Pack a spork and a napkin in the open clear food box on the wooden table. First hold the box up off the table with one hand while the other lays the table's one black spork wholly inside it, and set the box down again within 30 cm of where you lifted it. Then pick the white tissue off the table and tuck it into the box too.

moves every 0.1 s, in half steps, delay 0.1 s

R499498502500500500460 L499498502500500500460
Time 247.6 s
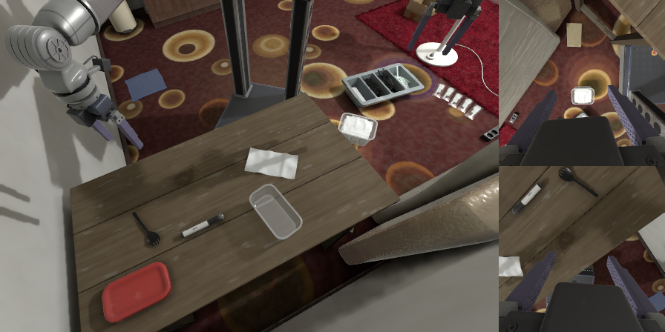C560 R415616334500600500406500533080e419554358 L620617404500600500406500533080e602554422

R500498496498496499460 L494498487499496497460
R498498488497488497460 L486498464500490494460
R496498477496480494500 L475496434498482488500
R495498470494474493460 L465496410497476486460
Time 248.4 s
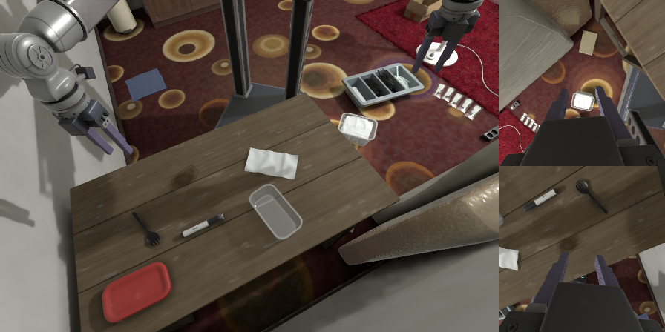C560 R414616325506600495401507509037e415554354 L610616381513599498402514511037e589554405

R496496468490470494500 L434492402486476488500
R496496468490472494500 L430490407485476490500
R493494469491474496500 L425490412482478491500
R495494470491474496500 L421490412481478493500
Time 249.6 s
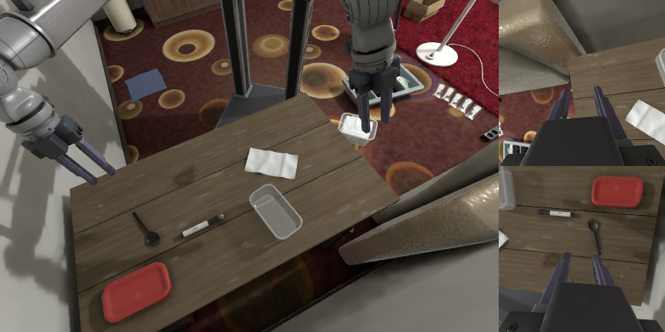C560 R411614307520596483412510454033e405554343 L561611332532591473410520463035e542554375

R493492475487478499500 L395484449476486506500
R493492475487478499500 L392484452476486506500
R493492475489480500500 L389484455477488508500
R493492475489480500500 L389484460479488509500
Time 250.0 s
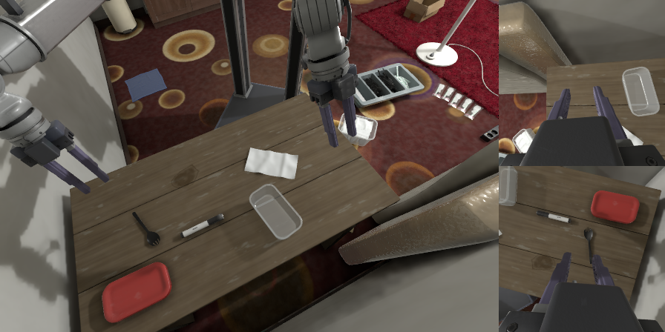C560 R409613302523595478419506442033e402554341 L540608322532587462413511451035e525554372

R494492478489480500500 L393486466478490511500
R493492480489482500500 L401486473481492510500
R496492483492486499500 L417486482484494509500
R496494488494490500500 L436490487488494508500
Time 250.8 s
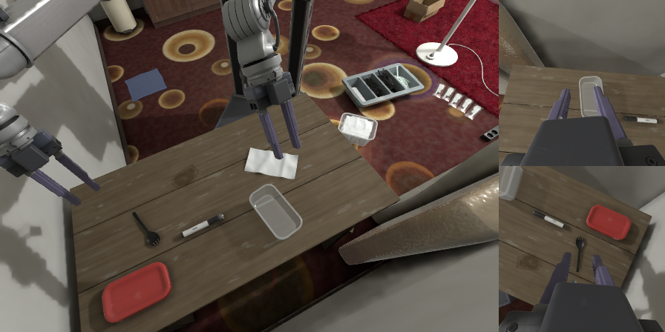C560 R407612296527593474430500429033e398554337 L513605314528582450418493443035e501554370

R500498500
hold
hold
L501498503
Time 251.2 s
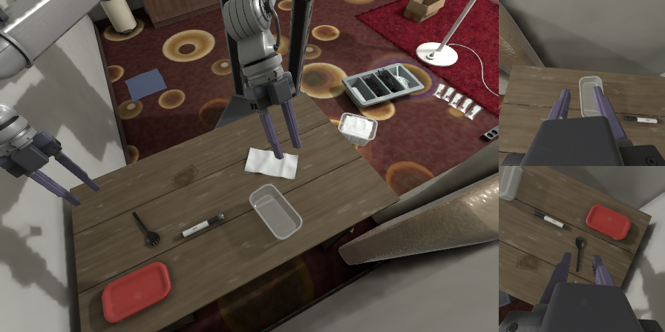C560 R407612296527593474430500429033e398554337 L513605314528582450418493443035e501554370

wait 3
R501500503 L501500503
R501508503e498510499 L501508503e502510501
R499518502e498522499 L499518502e502522501
R499530502e498532499 L499530502e500532500
R499540502e499542497 L499542502e501542498
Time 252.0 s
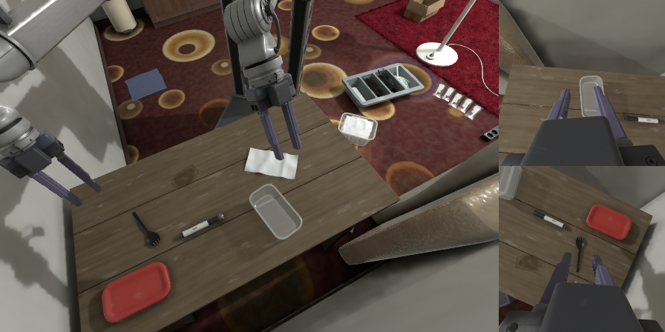C560 R407614296527593474430500429033e398556337 L513607315528582449418493443035e502556371

R499550502e501548496 L499552502e503548497
R500560500e505550493 L500560500e505550493
R502558501e505550493 L502558501e505550493
R501558503e504550495 L501558503e503550497
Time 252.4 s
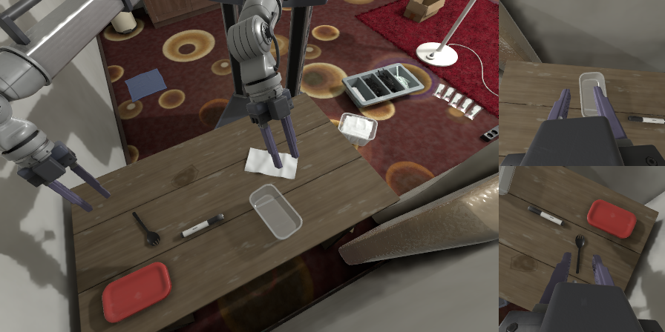C560 R407623296526593474430500429033e398565337 L513616314528582450418493443035e502565370

R501556503e500550500 L499554504e502550501
R499558502e501550498 L499556502e501550498
R499558502e501550498 L499556502e501550498
R499556502e501548498 L501554503e503548499
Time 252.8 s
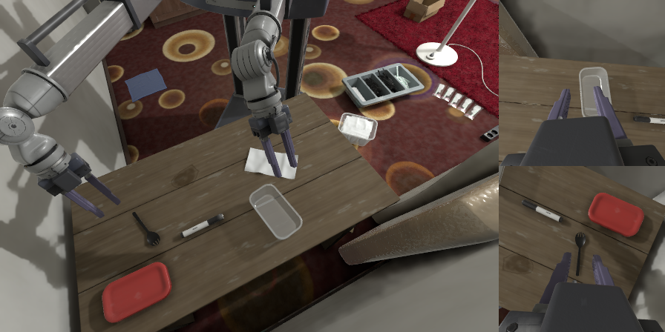C560 R407633296526593475430500429033e398575336 L513627315527583451418493443035e502575370

R501556503e500548500 L499554502e502548501
R501554503e500548500 L499552502e500548500
R499558502e501550498 L500556500e501550498
R500556500e499550497 L501554503e503550499
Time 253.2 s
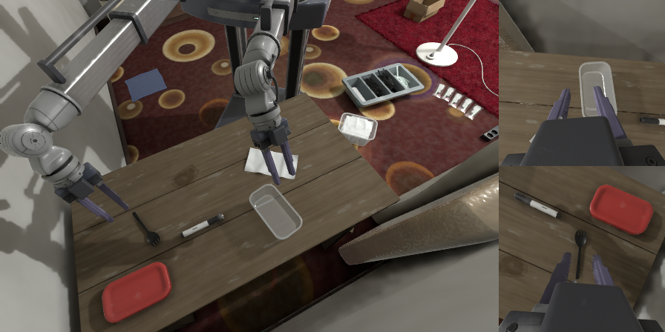C560 R407643296526593475430500429033e398585336 L513637315527583451418493443035e502585370

R500556500e499550497 L501556503e503550499
R502556501e501550498 L499554502e502550501
R499556502e501550498 L500556500e501550498
R499556502e501548498 L500554500e501548498
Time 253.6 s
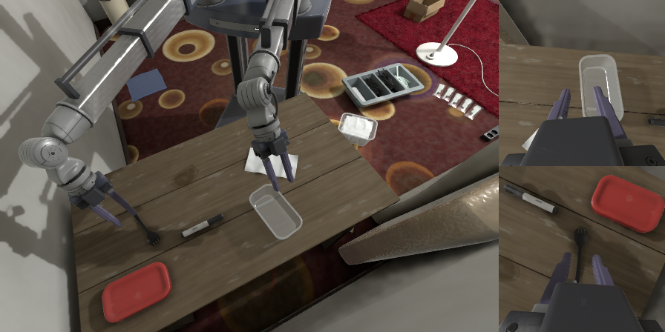C560 R407653296526593475430500429033e398595336 L513647315527583451418493443035e502595370

R499556502e501548498 L499554502e503548499
R501552503e498550499 L499550502e501550503
R501546503e497550503 L499544502e500550506
R499534502e495538502 L501532503e500538506
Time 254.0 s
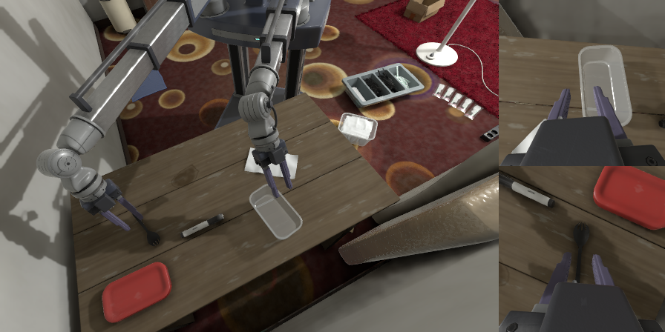C560 R407663296526593475430500429033e398605336 L513657314527582451418493443035e502605370

R499518502e496522500 L501518503e501522503
R500502500
hold
hold
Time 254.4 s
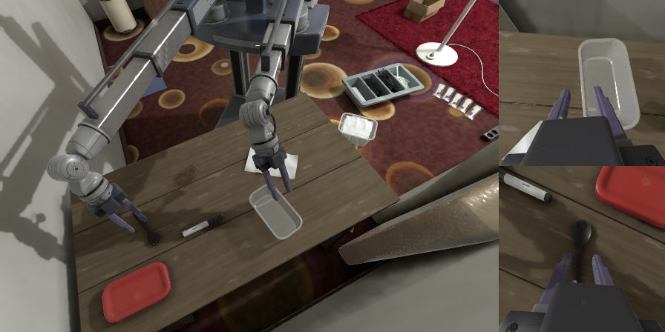C560 R407668296527593474430500429033e398610337 L513661315528582449418493443035e502610371

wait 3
R499498502
R499500502 L500500500
L500502500
R501502503 L499502502
R502502501 L499504502
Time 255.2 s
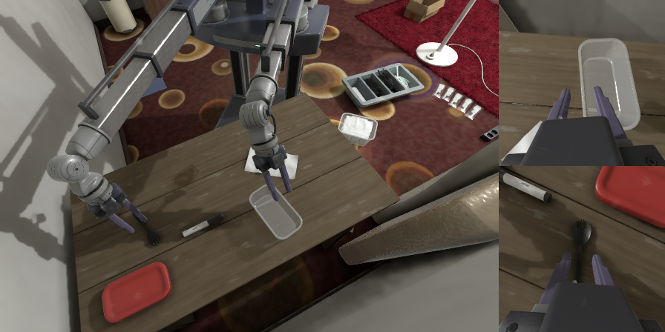C560 R407669296527593474430500429033e397610337 L513662314528582449418493443035e502610370

R502506501 L499506502
R500506500 L500506500
R499506502 L501506503
R499506502 L501506503
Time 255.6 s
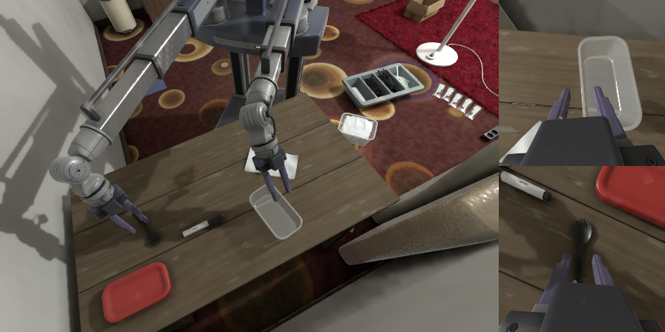C560 R407670296527593474430500429033e398612337 L513663314528582449418493443035e501612371

R499506502 L501508503
R499508502 L500508500
R499508502 L500508500
R502508501 L500510500
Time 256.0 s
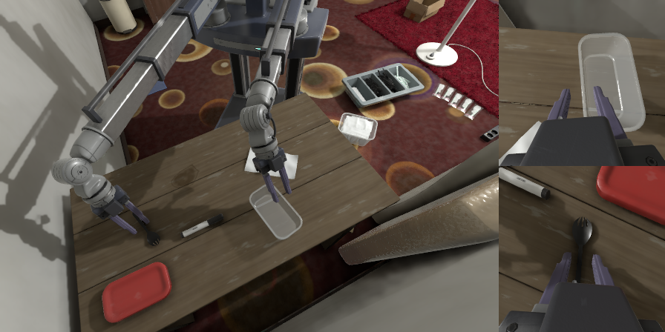C560 R407672296527593474430500429033e397614337 L513665315528582449418493443035e502614371

R502508501 L499510502
R502508501 L499510502
R499508502 L501508503
R499508502 L501508503
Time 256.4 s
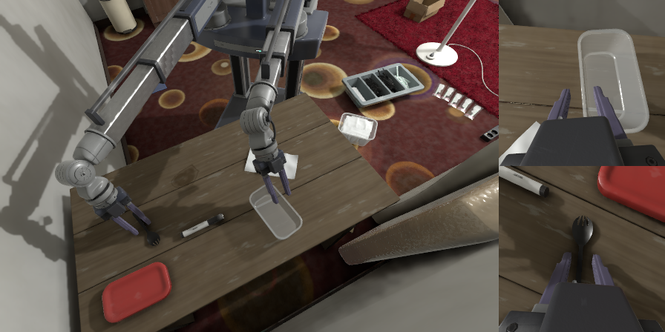C560 R407675296527593474430500429033e398616337 L513668315528582450418493443035e502616371

R499508502 L502508501
R500506500 L500506500
R500506500 L500506500
R500504500 L499506502
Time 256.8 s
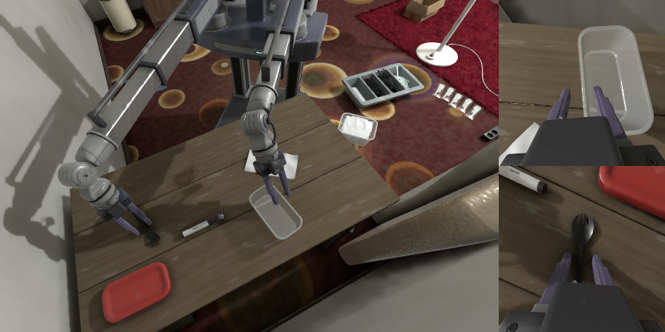C560 R407676296527593474430500429033e398618337 L513669314528582449418493443035e502618371

R501504503 L499504502
R499498502 L500496500
L500496500
hold
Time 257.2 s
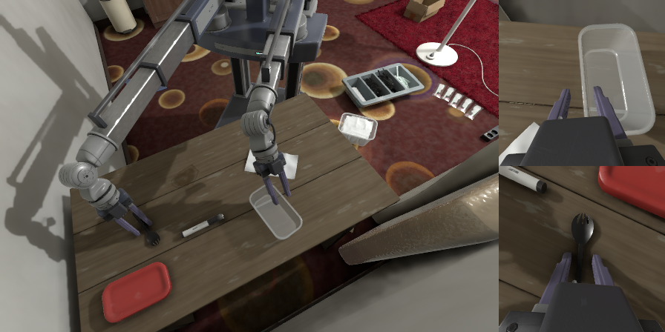C560 R407677296527593474430500429032e397619337 L513670314528581449418493443035e502619371

hold
hold
R500498500500500500475 L500498500500500500471
hold
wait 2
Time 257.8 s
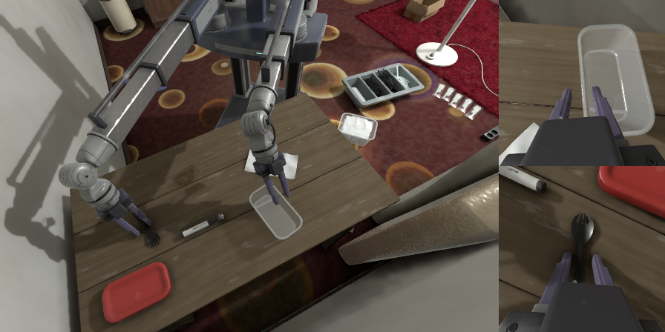C560 R407677296527593474430500429032e397619337 L513670314528582450418493443027e502619370

hold
hold
hold
hold
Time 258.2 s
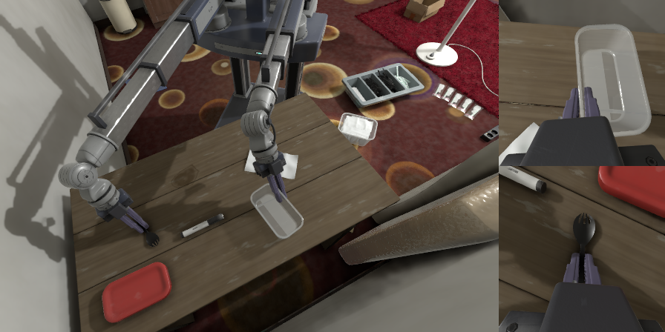C560 R407677296527593474430500429007e397619337 L513670314528582449418493443007e502619371

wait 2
R501494503 L502494501
R501482503e499486502 L502484501e500486500
R502466501e500470500 L501466503e500470500
R500448500e497458501 L499448502e497458503
R499436502e496450505 L499436502e495450507
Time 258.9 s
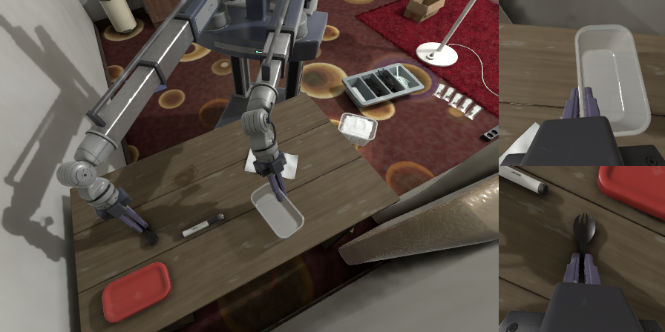C560 R407673296527593474430500429007e397614337 L513666314528582450418493443007e502614371

R499434502e495450507 L499434502e495450507
R499436502e496450505 L499436502e498450506
R500438500e499450502 L499440502e499450502
R499440502e500452500 L500442500e500452500
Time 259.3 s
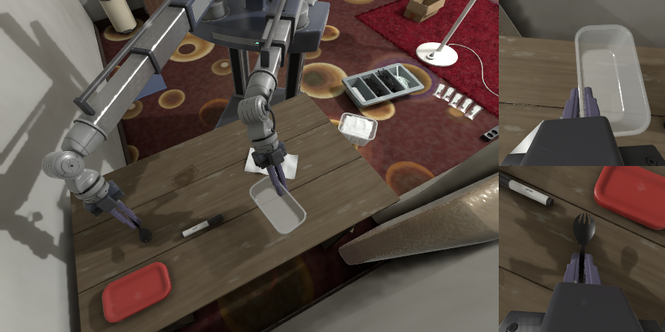C560 R407664296528592473430500429007e397606337 L513657315529580448418493443007e501606371

R499446502e503450497 L502448501e501450496
R501460503e506460496 L501462503e504460495
hold
hold
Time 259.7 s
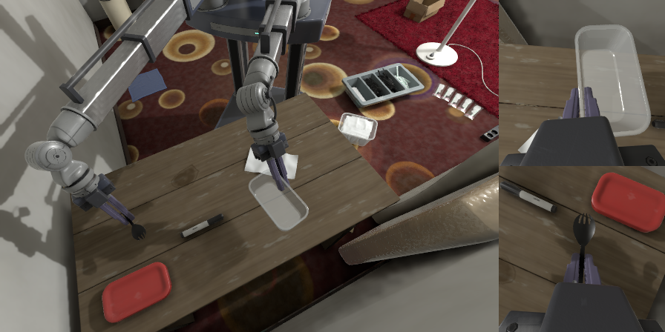C560 R407655296527593474430500429007e397597337 L513648314528581449418493443007e502597371

hold
R519498507501492498500 L496502500505512498500
R541496516500484496500 L489508500512524496500
R569494526500472496500 L482514501520540493500
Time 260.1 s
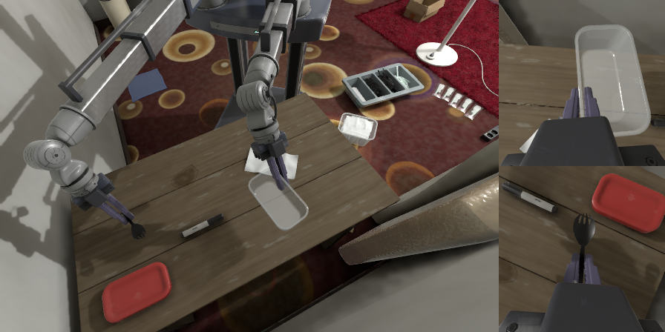C560 R408655296527593474431500428007e398596337 L513648315527582450417494445007e502596370

R584492534499466493500 L478518502525550493500
R593490537499462491500 L475518503525556491500
R590488538499462491500 L474518505525558493500
R590488538499462491500 L472514506521560496500
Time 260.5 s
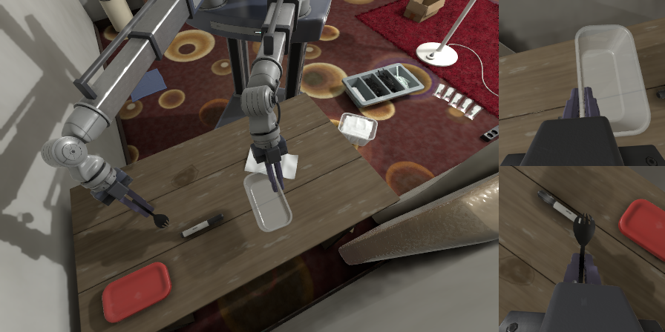C560 R423654302536591481448503415007e406596339 L509652315517588456404505473007e504596367

R588488539497462490500 L471514508520562497500
R587486541497462490500 L468510509518562499500
R586484543497462490500 L467508508516562498500
R583484544496462488500 L466506510513562501500
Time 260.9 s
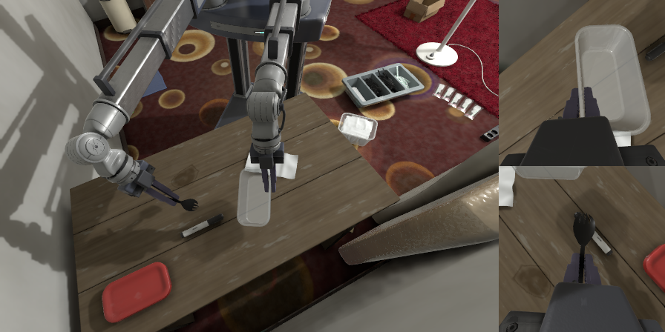C560 R441652309545589490471504404007e417596340 L503655316503593464402509515007e506596363

R582484544496462488500 L466504510510562502500
R579484545494464487500 L465502512509564504500
R579482545494464487500 L465500512507564505500
R576482546494464487500 L464498514503564508500
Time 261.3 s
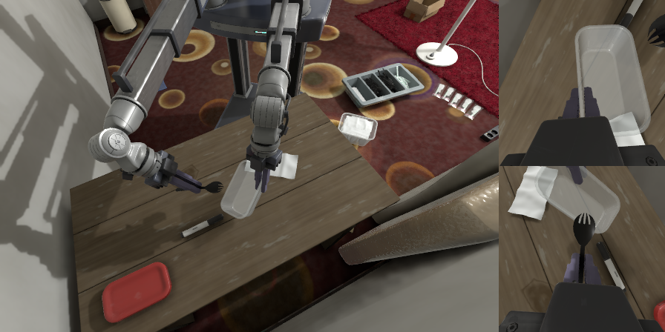C560 R457649317553585500497502400007e427596342 L496656317489596473416506555007e508596359

R575482545494464487500 L464494514503562510500
R563482541496468488500 L467492513501554509500
R550484535496474490500 L474492511500546506500
R539486526497480492500 L479492509500536506500
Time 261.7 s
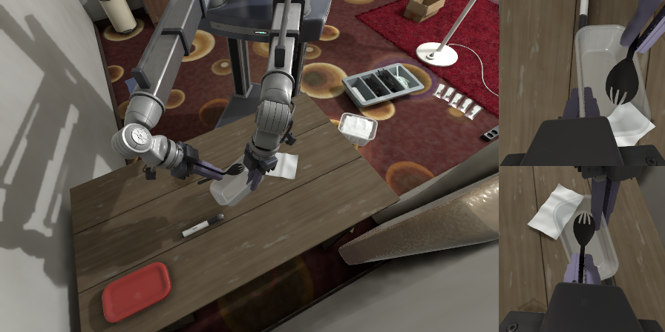C560 R471647326559580510520498402007e436596344 L490656320475595483445500584007e509596355

R529490520497486492500 L484494509500526506500
R520492515498490495500 L489494506499518504500
R513494512499494497500 L493494506499512504500
R508494507 L497494503
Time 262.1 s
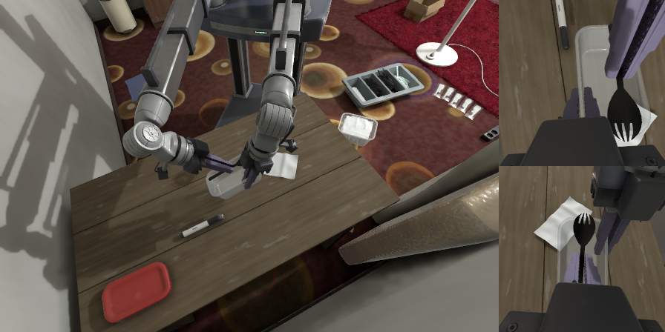C560 R477645330561578515531494405007e440596345 L486656321469594488463499593007e510596354

hold
L499498502500500500500
L499498502
hold
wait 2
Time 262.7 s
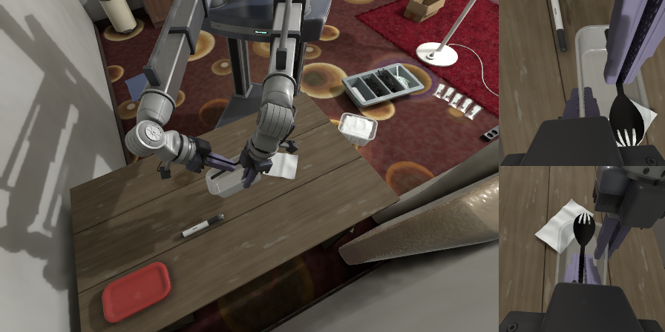C560 R478645330561577516532494405007e441596346 L486655321468594489465499594007e510596353

L497498501
hold
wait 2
R501496503503498499500 L499492502499500508500
R504496501504496500500 L497484501498500516500
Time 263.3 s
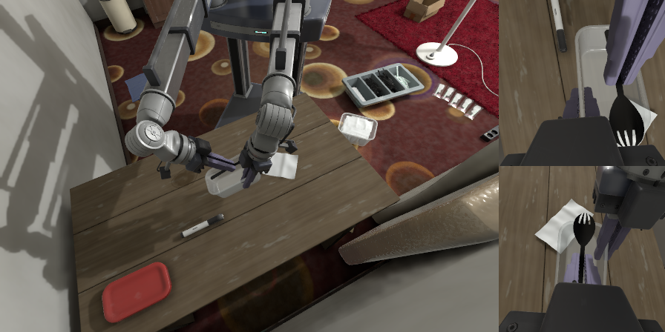C560 R478645330561577516532494405007e441596346 L486655321468594489465499594007e510596353

R504494501507494499500 L497474503498500527500
R500492500507492499500 L494466504495502533500
R494490500508492497500 L492460503495502535500
R490490498508494497500 L491460501494500532500
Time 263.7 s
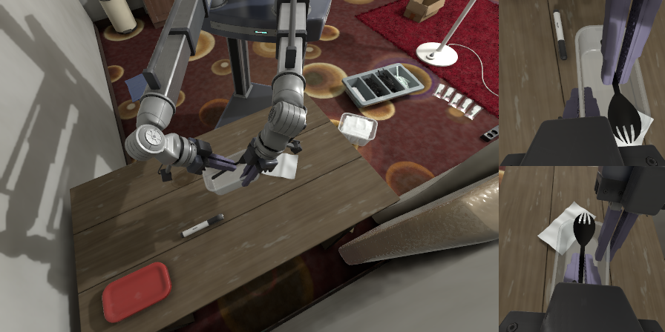C560 R479644330561576521535498406007e442596342 L485651321454588488466495594007e517596354

R489498500504496501500 L495470502496500522500
R494506500500498506500 L497482503497500512500
R499510502497500507500
R501508503497500507500
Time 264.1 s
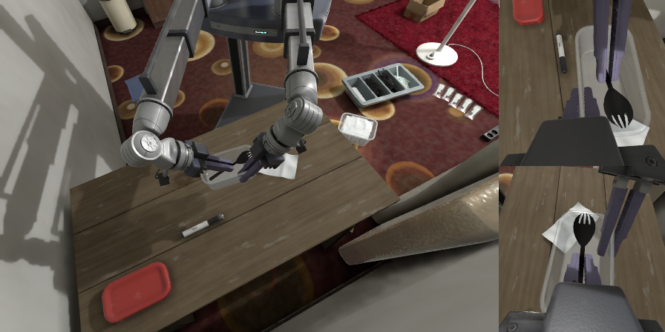C560 R477644330560576525538501407007e441596339 L484646322441579485467493594007e523596356

hold
R499500502
hold
hold
hold
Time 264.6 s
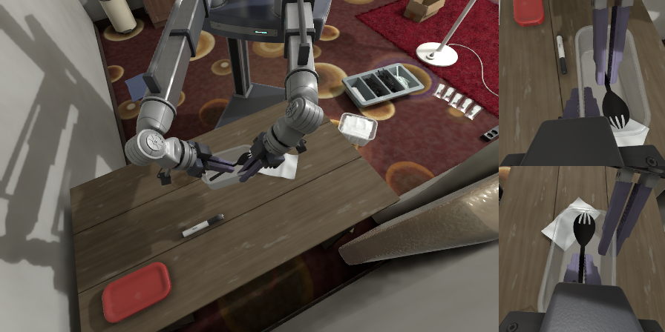C560 R477645330557578524538501407007e443596340 L484646322440579485467493594007e523596356

hold
R499496504
hold
hold
hold
R499498502500500500511
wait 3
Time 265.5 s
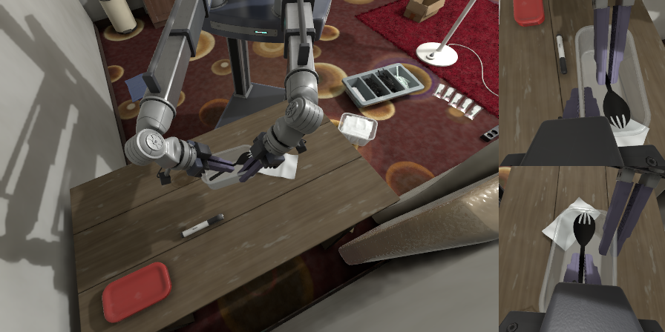C560 R477645330557578524538501407007e442596340 L484646322440579485467493594007e523596356

hold
hold
hold
hold
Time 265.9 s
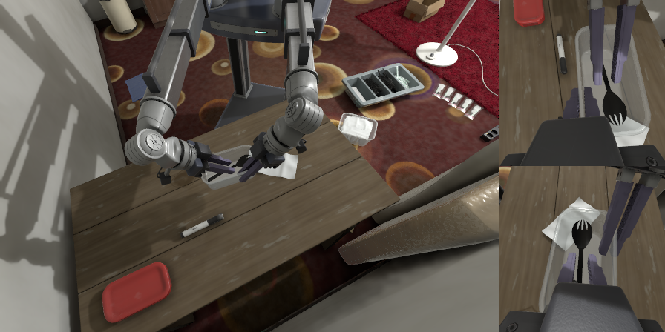C560 R477645330557578524538501407018e442596340 L484646322440579485467493594007e523596356

hold
R489482496502500490500 L502510501504500491500
R478468489504500480500 L507522499506496481500
R473464487503500477500 L522526489506484479500
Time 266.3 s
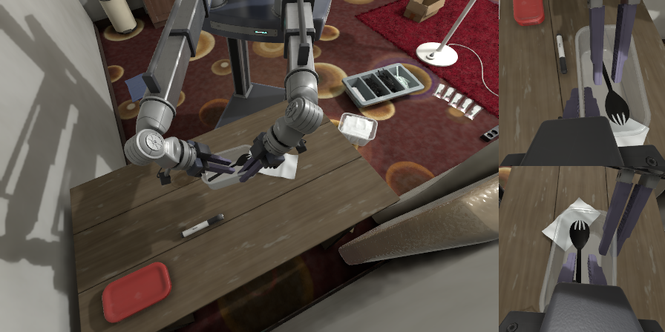C560 R477645330559577525538501407018e441596340 L484646322442580486467493594007e522596356

R478470491503500482500 L538520476506468481500
R486480497502500490500 L555510466503454488500
L561502462500448496500
L563496461497446501500
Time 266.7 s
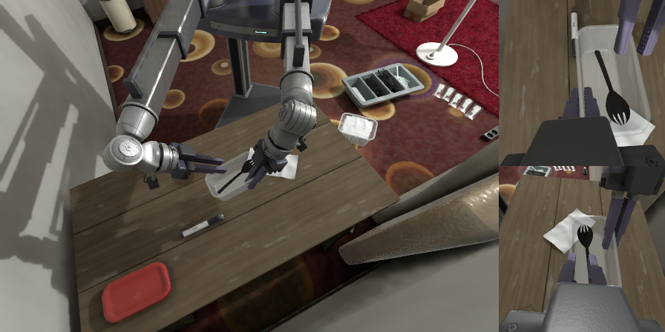C560 R473640328568569526538498407018e433596336 L490651317455587480450494586007e520596355

L564492459497446503500
L568490460494446504500
R499498502500500500500 L569488463493446506500
L565486468493450508500
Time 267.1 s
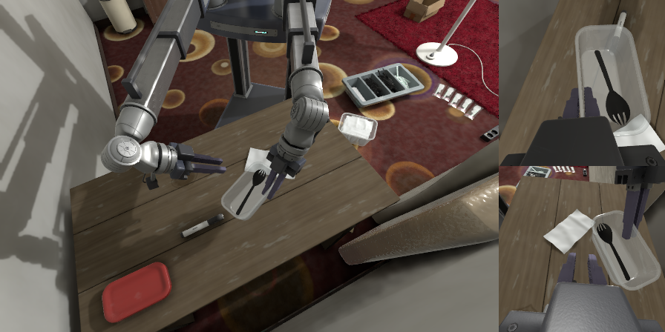C560 R472639328568568526538498407018e432596336 L503650309465586463422495562007e526596357

L559484472493454508500
L546486477491464505500
L532488485494476504500
R499496502 L518492492497486503500
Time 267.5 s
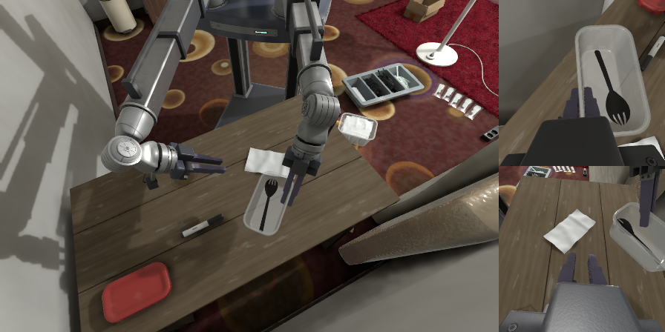C560 R472639328568569526538498407018e432596336 L514648303474583450407493536007e531596360

hold
L501496503
hold
hold
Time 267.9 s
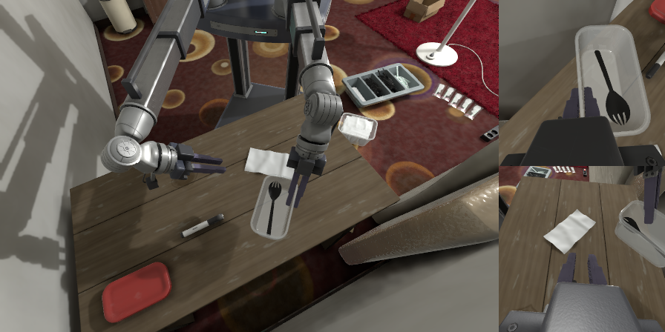C560 R472639328568568526538498407018e432596336 L517648302477582447405492530007e531596360

hold
R499498502 L499498502
R499506502e500510500 L499506502e500510500
R499522502e500524500 L499520502e500524500
R499540502e502540501 L499540502e498540499
R499554502e504548501 L499554502e498548495
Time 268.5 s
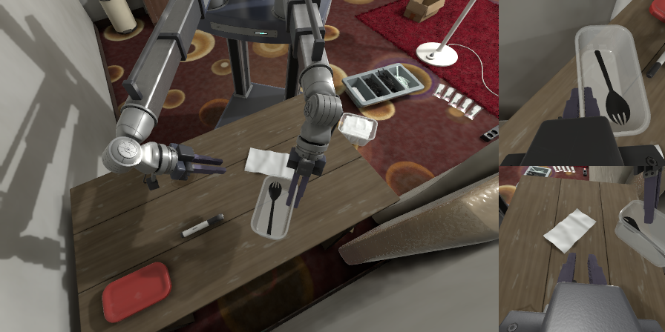C560 R472642328568569526538498407018e432600336 L517650302477582447405492531007e532600360

R499558502e506550502 L499560502e497550492
R501558503e506550502 L499558502e498550495
R499554502e502550501 L499554502e499550497
R499552502e500550500 L499552502e500550500
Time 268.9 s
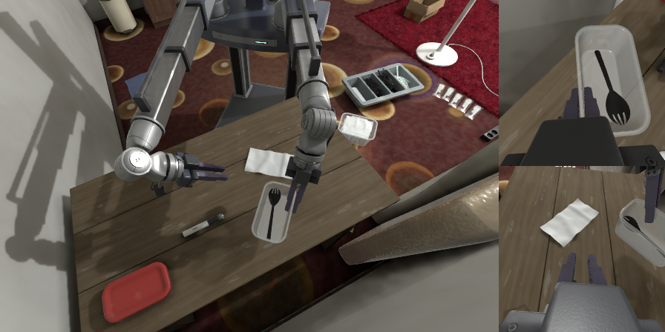C560 R472652328567570526538498407018e433608337 L517660302477583449405493530007e531608359

R499548502e498550499 L499548502e501550503
R500536500e494546498 L500538500e501546507
R500520500e494528498 Le502528505
Re498508499
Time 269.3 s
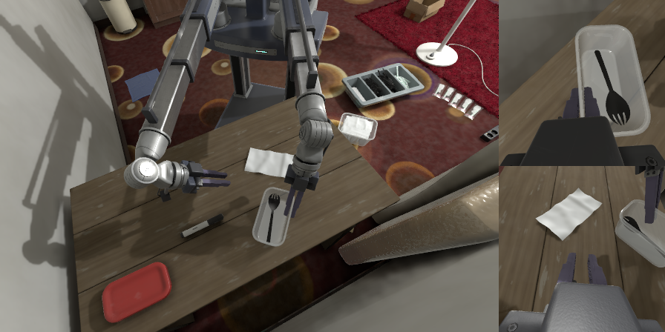C560 R472661328568569526538498407018e432618337 L517669302477582448405492530007e531618360

R499496502
L499496502
hold
hold
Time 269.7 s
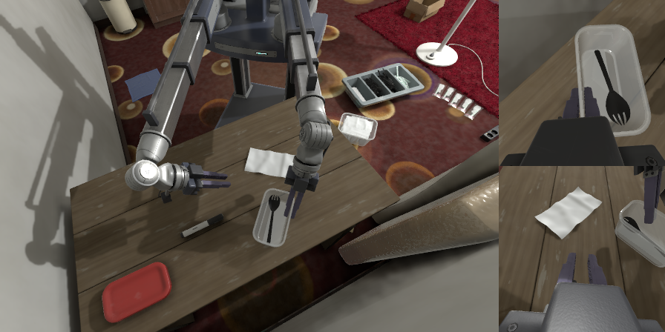C560 R472662328568568526538498407018e432619336 L517670302476582447405492531007e532619360

L499498502500500500521
hold
hold
hold
hold
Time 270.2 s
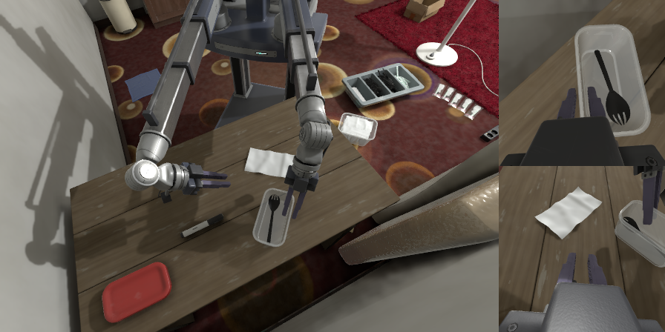C560 R472662328568568526538498407018e432619336 L517670302476582447405492531022e531619360

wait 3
R499494502 L500494500
R499480502e499484502 L500480500e500484500
R499462502e499466502 L499462502e499466502
R499448502e498454499 L499448502e500454504
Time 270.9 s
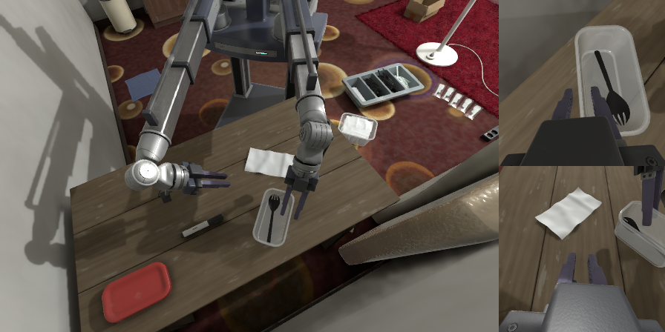C560 R472661328568568526538498407018e432618336 L517669302476582447405492531028e532618360

R499444502e500450500 L499444502e499450502
R499452502e500456500 L499452502e500456500
R499468502e500470500 L499468502e499470502
hold
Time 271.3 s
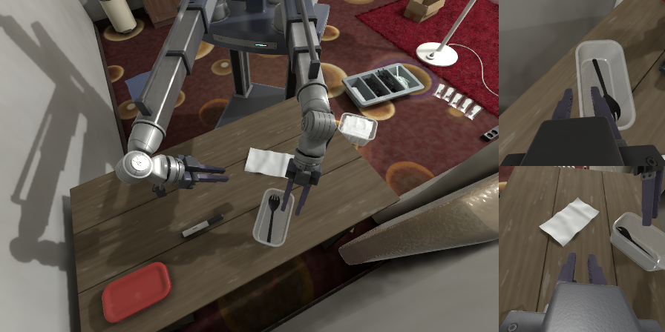C560 R472651328568568526538498407018e432608336 L517660302476582447405492531028e532608360

hold
hold
L494494521494498498532
L485490543493494497500
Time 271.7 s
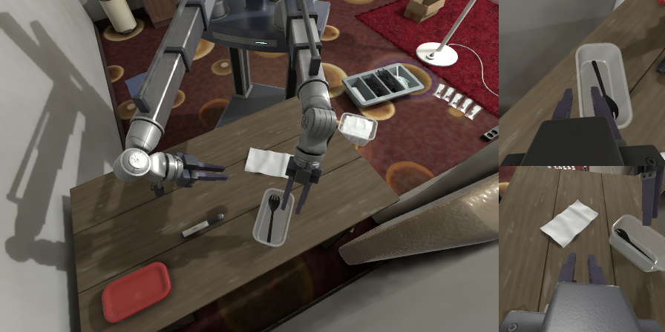C560 R472650328568568526538498407018e432607336 L517658302476582447405492531028e531607360

L475490574493492495500
L468496591498492495500
L470504602502496494500
L470510607509498493500
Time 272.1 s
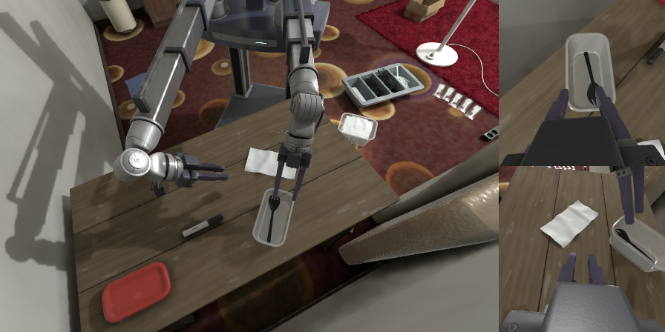C560 R472650328568568526538498407018e432607336 L513657314481580443404496527046e526607374

L476518607514498493500
L479520606518498492500
L488520601520500493500
L489520592518500492500
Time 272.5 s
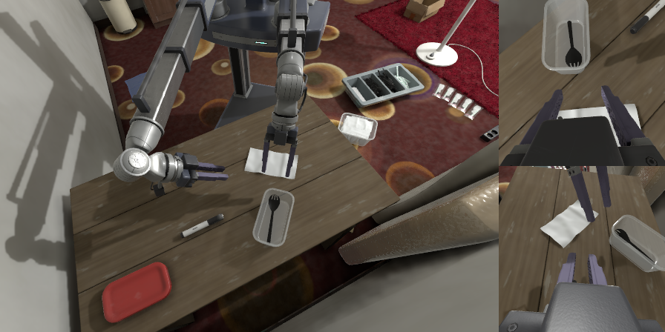C560 R472650328568568526538498407018e432607336 L508660334486585450403499525060e520607391

L494516573516500493500
L495510554513500494500
L499506530
hold
